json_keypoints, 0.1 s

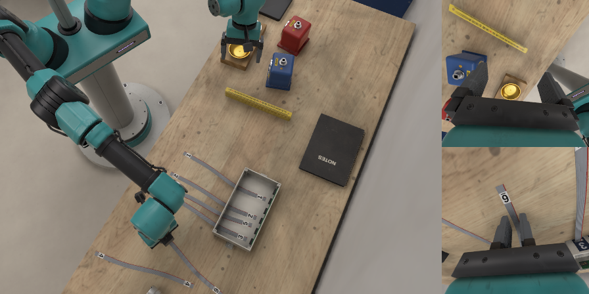R 845 -183 24, -1 0 -100, -6 100 0, 18. L 591 319 172, 22 -23 -95, -72 -70 1, 94. Camera 1109 -176 1144, -30 24 -92, 63 78 0
{"right": {"points": [846.5, -182.3, 144.0, 846.1, -201.5, 24.0, 843.7, -163.6, 24.0]}, "left": {"points": [564.5, 347.0, 285.6, 549.6, 279.4, 172.2, 631.4, 358.8, 171.4]}}

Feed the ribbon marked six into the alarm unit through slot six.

{"right": {"points": [846.5, -182.2, 135.1, 846.2, -201.3, 15.2, 843.9, -163.5, 15.1]}}
